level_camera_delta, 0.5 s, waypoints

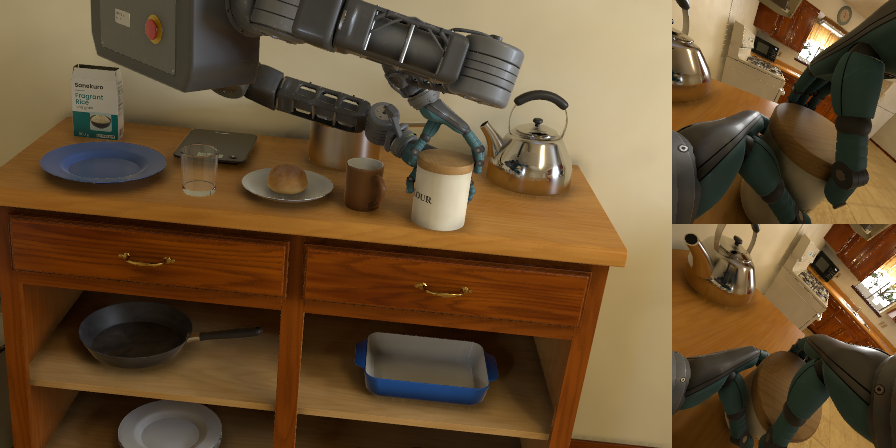R 265 559 1662, -2 99 -10, 100 2 1, 96, tips 14 -18 119, 22 115 118, 4 112 123, -13 111 119. L 268 617 1663, 11 51 -85, -99 1 -12, 96, tips 16 21 118, 21 -108 122, 4 -106 125, -12 -103 122. Base. Camera 1595, 3 39 92, 100 -8 0

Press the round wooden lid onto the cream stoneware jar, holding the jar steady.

R499490500500500500500t503491495i500505498m500511492r501512492 L503497508500500500500t500509495i500486492m500483490r500480489 B500500500
